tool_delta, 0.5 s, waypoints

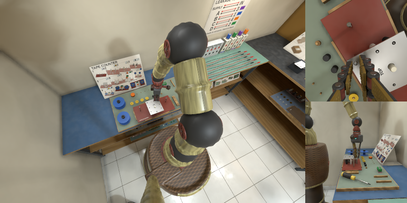R 35 828 495, 0 100 0, -8 0 -100, 14. Camera 1728, 0 87 49, 100 0 0

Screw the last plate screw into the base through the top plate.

R502504501500500364500
